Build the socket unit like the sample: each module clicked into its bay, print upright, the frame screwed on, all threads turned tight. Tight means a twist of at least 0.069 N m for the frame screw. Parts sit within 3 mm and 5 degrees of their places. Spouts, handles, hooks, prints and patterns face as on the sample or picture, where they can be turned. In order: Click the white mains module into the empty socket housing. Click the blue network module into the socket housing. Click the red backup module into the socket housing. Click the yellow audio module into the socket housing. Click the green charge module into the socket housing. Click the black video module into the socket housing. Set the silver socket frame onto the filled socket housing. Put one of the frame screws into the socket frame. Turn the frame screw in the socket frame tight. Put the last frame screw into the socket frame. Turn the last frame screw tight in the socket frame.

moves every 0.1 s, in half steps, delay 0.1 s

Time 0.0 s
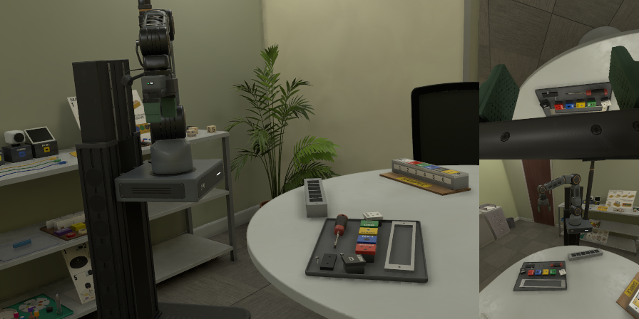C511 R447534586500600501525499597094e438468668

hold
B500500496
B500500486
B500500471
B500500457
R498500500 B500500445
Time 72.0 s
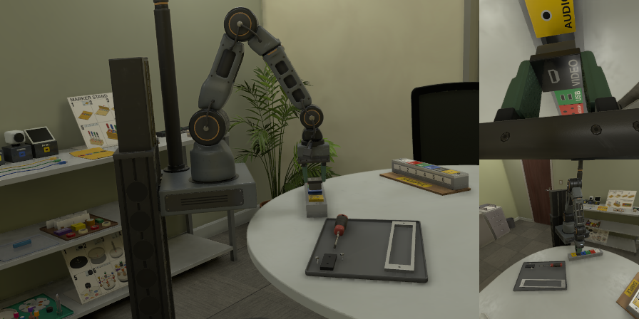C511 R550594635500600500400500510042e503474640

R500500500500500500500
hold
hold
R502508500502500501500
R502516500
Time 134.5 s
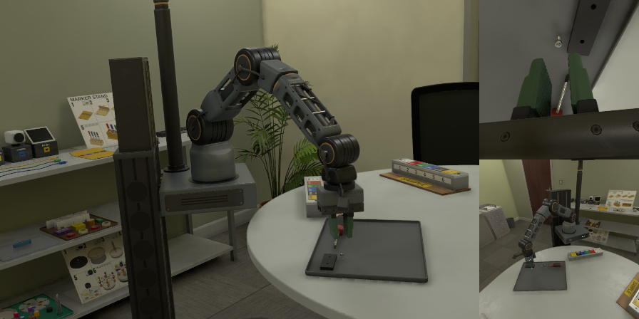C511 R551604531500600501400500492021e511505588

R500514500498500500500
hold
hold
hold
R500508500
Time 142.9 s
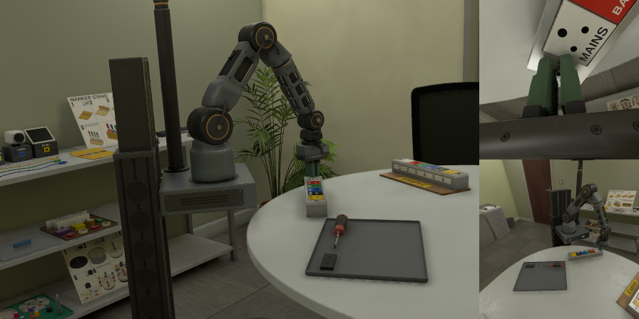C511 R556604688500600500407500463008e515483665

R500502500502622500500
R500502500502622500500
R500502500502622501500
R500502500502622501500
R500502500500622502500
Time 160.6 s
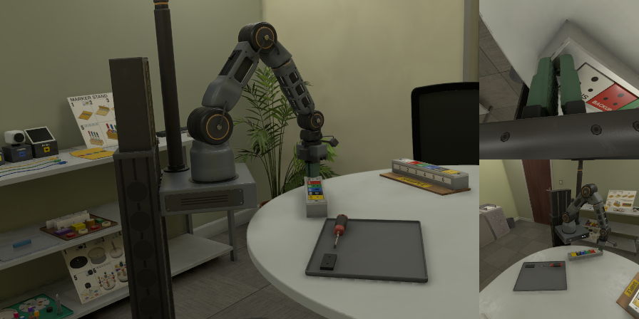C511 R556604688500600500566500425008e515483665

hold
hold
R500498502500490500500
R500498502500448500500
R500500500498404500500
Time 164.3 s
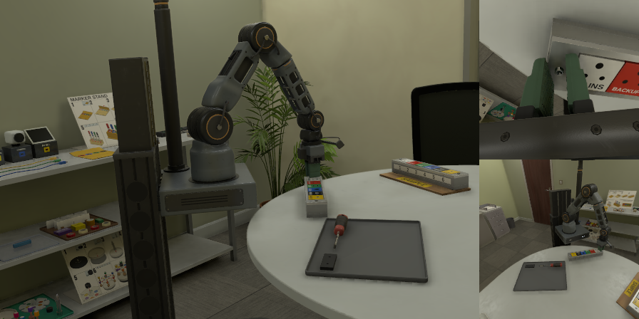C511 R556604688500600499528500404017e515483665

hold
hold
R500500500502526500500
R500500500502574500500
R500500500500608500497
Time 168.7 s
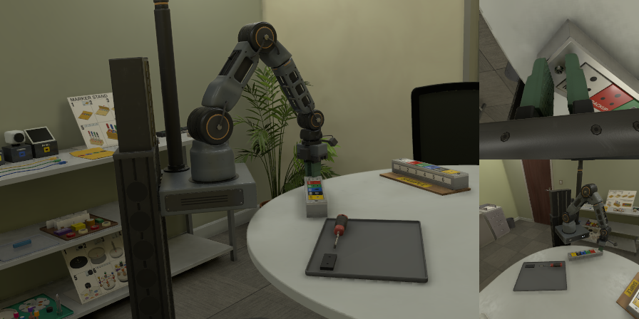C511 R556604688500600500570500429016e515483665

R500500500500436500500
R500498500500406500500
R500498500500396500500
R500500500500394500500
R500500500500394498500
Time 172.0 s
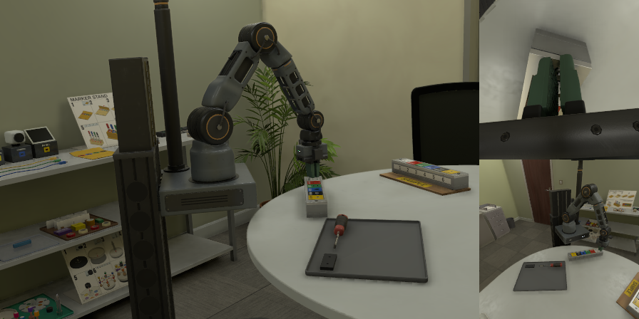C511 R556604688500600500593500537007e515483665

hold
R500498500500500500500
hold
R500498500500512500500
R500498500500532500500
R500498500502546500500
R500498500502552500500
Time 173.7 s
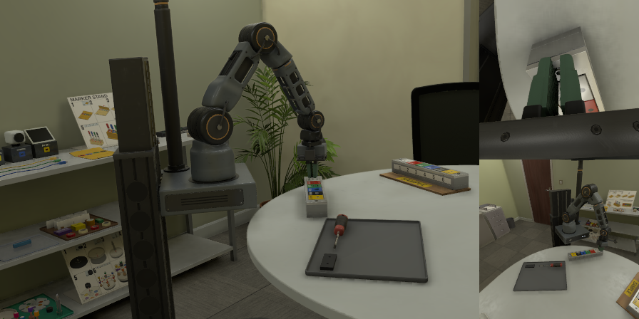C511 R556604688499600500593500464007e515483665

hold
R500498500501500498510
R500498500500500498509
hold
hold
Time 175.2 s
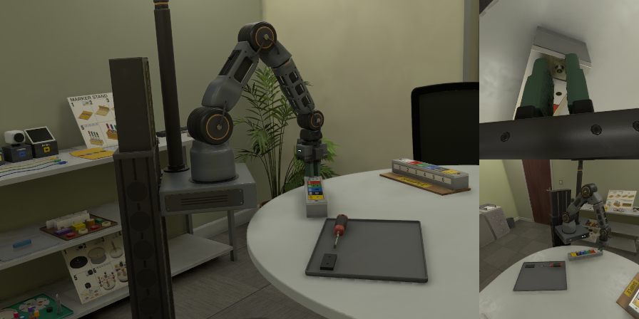C511 R556604688500600500579500561016e515483665

R500500500500386500500
R500500500500388500500
R502500500500388500500
R500500500498388499500
R500500500498388499500
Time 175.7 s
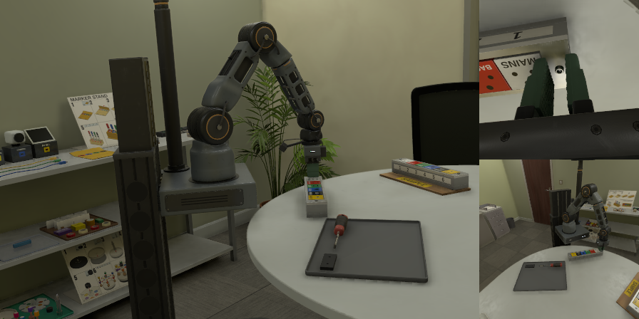C511 R556604688500600500487500599016e515483665

R500500500500386500500
R500500500500386500500
R500500500498388500500
R500498500498388499500
R500500500500388500500
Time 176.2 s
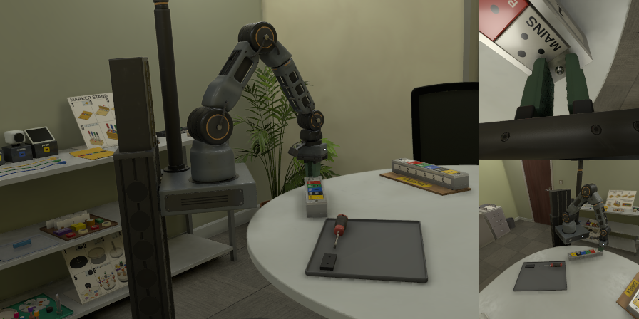C511 R556604688500600500408500539016e515483665

R500500500500388500500
R500500500500388500500
R500500500500386498500
R500500500498386499500
R500500500498388499500
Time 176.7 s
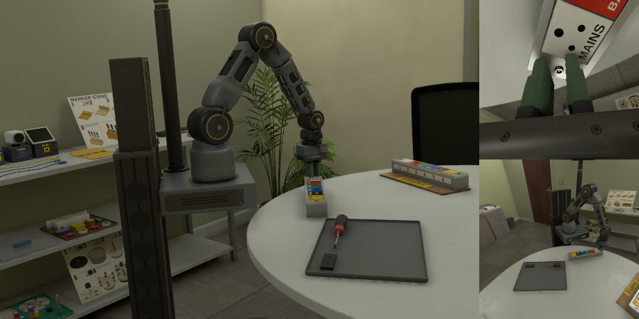C511 R556604688500600500414500449016e515483665

R500500500500388500500
R500500500500388500500
R500498500500388500500
R500500500498394500500
R500500500500434498500
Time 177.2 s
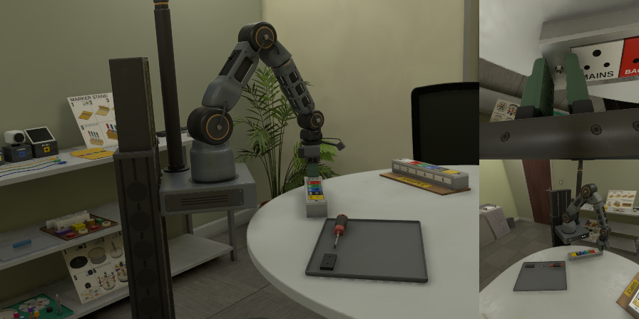C511 R556603688500600500510500400016e515483665

R500500500500476500500
R500498500500496500500
hold
R500500500500500500484
R500502500
hold
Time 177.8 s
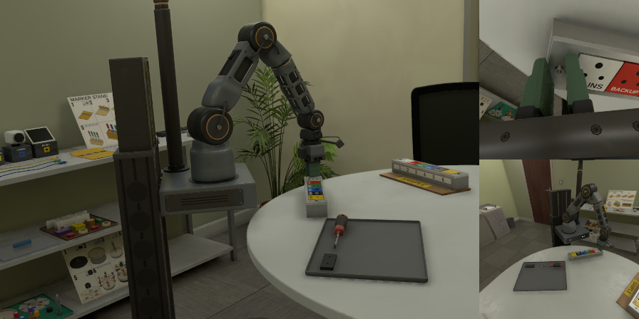C511 R556603688500600500530500405016e515483665

R500502500
R500500498500510500500
R500500498500550500500
R500500500500594500500
R500500500502616500500
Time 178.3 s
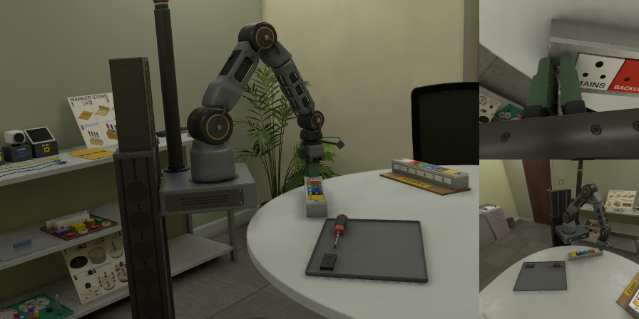C511 R556604688500600500515500401007e515483665

R500500500502616500500
R500500500500590502500
R500500500500486500500
hold
hold
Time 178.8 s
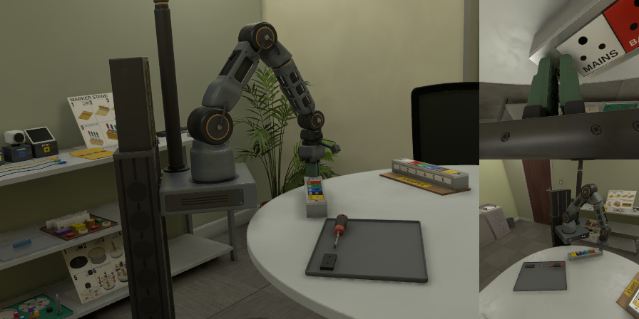C511 R557604688500600500450500413007e515483665

hold
hold
R498500500500500500510
R498500500500500500509
hold
hold
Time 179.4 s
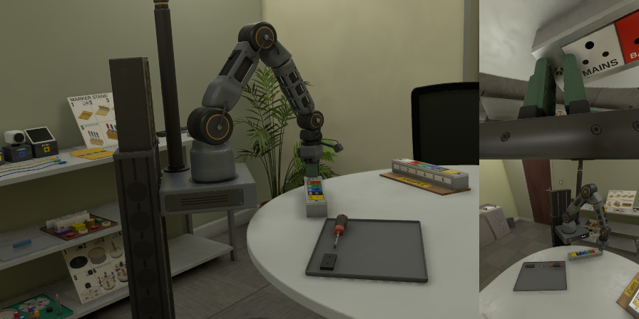C511 R556604688501600500459500409017e515483665

hold
R502502500
R502504500
hold
R500502500
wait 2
R500500500500500500484
R498500500
hold
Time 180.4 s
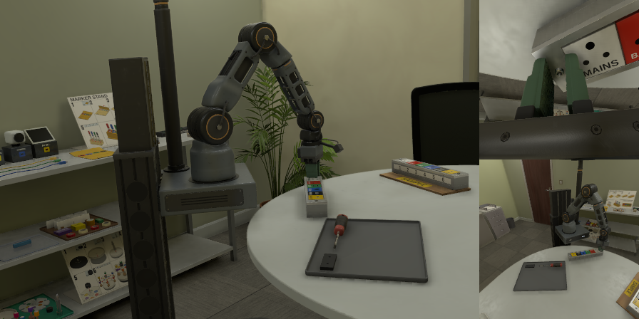C511 R556604688501600500459500409016e515483665

R500500500500504500500
R500500500500524500500
R500500500502540500500
R500500500502530500500
R500500500500512500500
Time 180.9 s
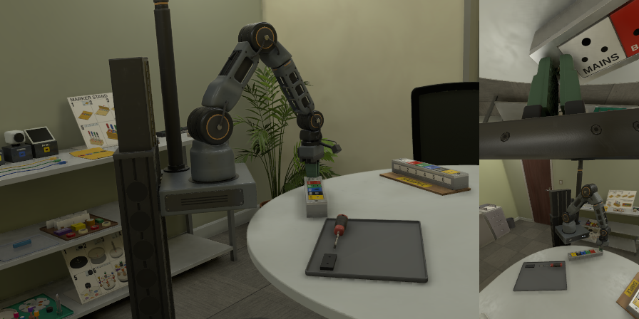C511 R556604688501600500443500418007e515483665

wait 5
R500502500
hold
hold
R500502500502522500500
R500502500502542500500
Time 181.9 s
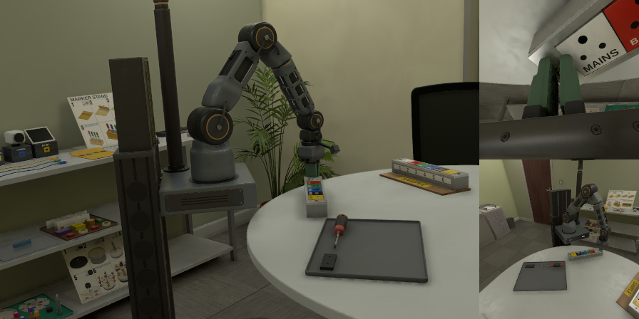C511 R556604688501600500440500420007e515483665

R500502500502552500500
R500502500500550502500
R500502500500532500500
hold
hold
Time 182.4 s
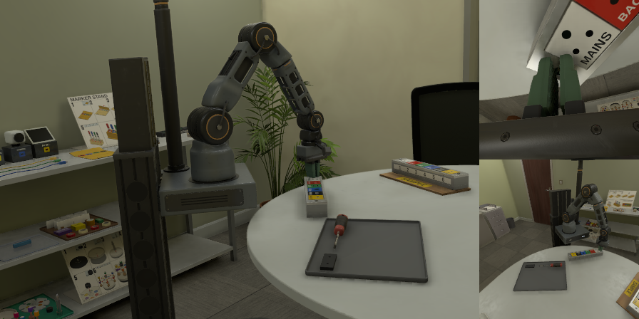C511 R556604688501600500415500447007e515483665

hold
R500502500502524500500
R500502500502544500500
R500502500502534500500
hold
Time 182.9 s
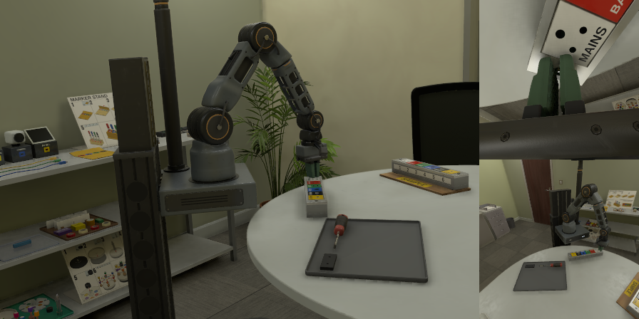C511 R556604688501600500408501460007e515483665

hold
R500502500500502500523
hold
hold
hold
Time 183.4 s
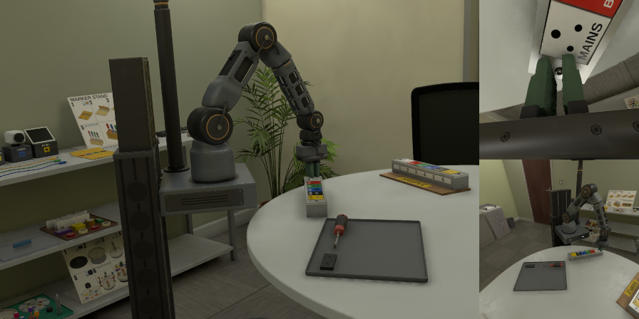C511 R557604689501600500406501465019e515483665

hold
hold
R498500499
R498488499
R500470500
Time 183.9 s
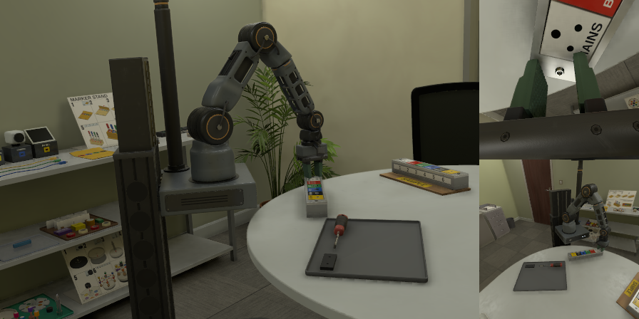C511 R556603688501600500406501466030e514483665

R501448496
R502432485
R508430459
R514438434
R520456417
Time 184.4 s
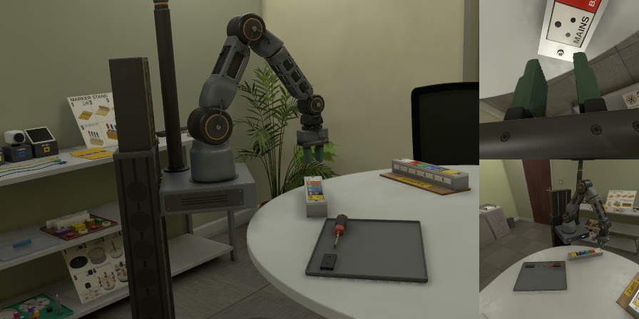C511 R558587680501600500406501465030e504475656

R523474410
R521484410
R519488419
R513492439
R509496461
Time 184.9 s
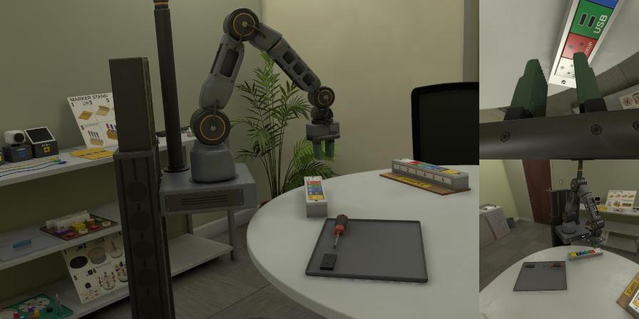C511 R563582659501600500406501466030e502473648

R505498480
hold
hold
hold
hold
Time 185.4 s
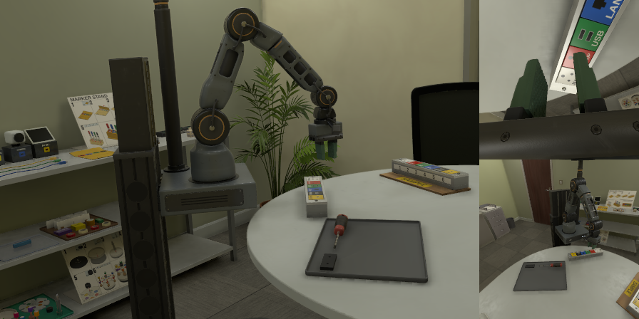C511 R564582657501600500406501466030e502473647

hold
hold
hold
hold
hold
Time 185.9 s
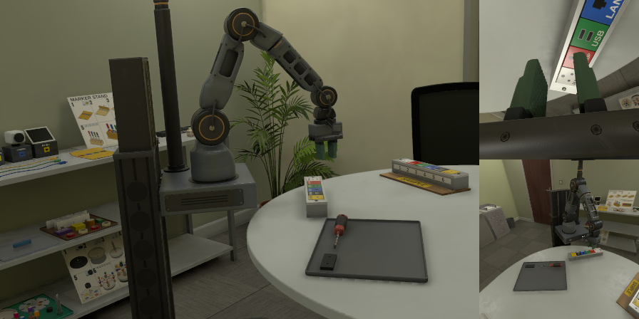C511 R564582657501600500406501466030e502473647

done
